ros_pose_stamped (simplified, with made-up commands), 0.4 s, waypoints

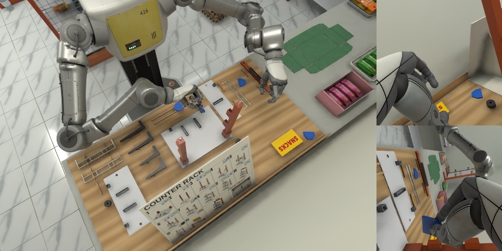R 518 52 947, 59 34 -73, -28 94 21, 0, tips 17 41 133, 18 56 135, 7 49 68, -11 47 60. L 650 287 980, 31 -33 -89, -88 26 -40, 29, tips 15 -19 122, 17 -82 124, 7 -47 80, -11 -43 71. Base. Camera 839 -190 1701, -33 19 -92, 54 84 -2
right_pose: {position: {x: 0.5179, y: 0.0525, z: 0.9470}, orientation: {x: -0.100, y: 0.925, z: 0.149, w: 0.336}}
right_gripper: {position: 0.0000}
right_thumb: {thumb_x: 0.0171, thumb_y: 0.0414, thumb_z: 0.1333}
right_index: {index_x: 0.0181, index_y: 0.0559, index_z: 0.1351}
right_middle: {middle_x: 0.0066, middle_y: 0.0488, middle_z: 0.0678}
right_ring: {ring_x: -0.0108, ring_y: 0.0467, ring_z: 0.0604}
left_pose: {position: {x: 0.6498, y: 0.2874, z: 0.9800}, orientation: {x: -0.565, y: 0.792, z: -0.231, w: 0.030}}
left_gripper: {position: 0.0289}
left_thumb: {thumb_x: 0.0145, thumb_y: -0.0193, thumb_z: 0.1224}
left_index: {index_x: 0.0167, index_y: -0.0817, index_z: 0.1235}
left_middle: {middle_x: 0.0067, middle_y: -0.0472, middle_z: 0.0800}
left_ring: {ring_x: -0.0107, ring_y: -0.0433, ring_z: 0.0711}
base: {forward: 0.0000, left: 0.0000, turn_left: 0.000}

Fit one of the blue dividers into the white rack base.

right_pose: {position: {x: 0.5196, y: -0.0191, z: 0.9099}, orientation: {x: -0.043, y: 0.895, z: 0.057, w: 0.440}}
right_gripper: {position: 0.0005}
right_thumb: {thumb_x: 0.0203, thumb_y: 0.0714, thumb_z: 0.1185}
right_index: {index_x: 0.0241, index_y: 0.0251, index_z: 0.1177}
right_middle: {middle_x: 0.0066, middle_y: 0.0480, middle_z: 0.0679}
right_ring: {ring_x: -0.0108, ring_y: 0.0468, ring_z: 0.0604}
left_pose: {position: {x: 0.6497, y: 0.2875, z: 0.9800}, orientation: {x: -0.565, y: 0.792, z: -0.230, w: 0.031}}
left_thumb: {thumb_x: 0.0143, thumb_y: -0.0193, thumb_z: 0.1224}
left_index: {index_x: 0.0167, index_y: -0.0811, index_z: 0.1235}
left_middle: {middle_x: 0.0067, middle_y: -0.0472, middle_z: 0.0801}
left_ring: {ring_x: -0.0107, ring_y: -0.0432, ring_z: 0.0709}
